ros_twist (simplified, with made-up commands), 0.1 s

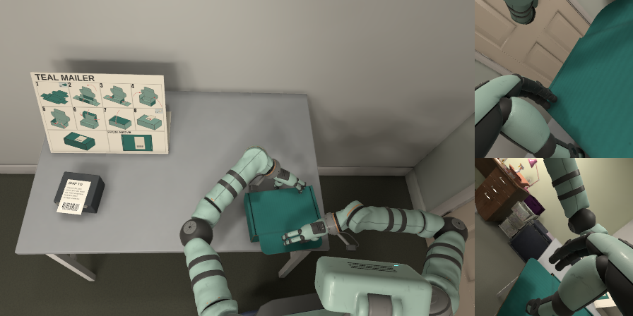R 351 -7 895, -1 45 -89, -3 89 45, 53, tips 13 6 104, 18 72 105, 4 71 106. L 539 -40 858, -2 -23 -97, 34 91 -23, 66, tips 13 0 104, 18 -78 105, 3 -78 105. Base. Camera 92 288 1974, 46 -14 -88, -15 -99 7

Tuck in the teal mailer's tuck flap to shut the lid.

right_twist: {linear: {x: -0.011, y: 0.006, z: -0.106}, angular: {x: 0.00, y: 0.00, z: 0.00}}
right_gripper: {position: 0.053}
right_thumb: {thumb_x: 0.000, thumb_y: 0.000, thumb_z: 0.000}
right_index: {index_x: 0.000, index_y: 0.000, index_z: 0.000}
right_middle: {middle_x: 0.000, middle_y: 0.000, middle_z: 0.000}
left_twist: {linear: {x: 0.000, y: 0.000, z: 0.000}, angular: {x: 0.00, y: 0.00, z: 0.00}}
left_gripper: {position: 0.066}
left_thumb: {thumb_x: 0.000, thumb_y: 0.000, thumb_z: 0.000}
left_index: {index_x: 0.000, index_y: 0.000, index_z: 0.000}
left_middle: {middle_x: 0.000, middle_y: 0.000, middle_z: 0.000}
cmd_vel: {linear: {x: 0.000, y: 0.000}, angular: {z: 0.00}}
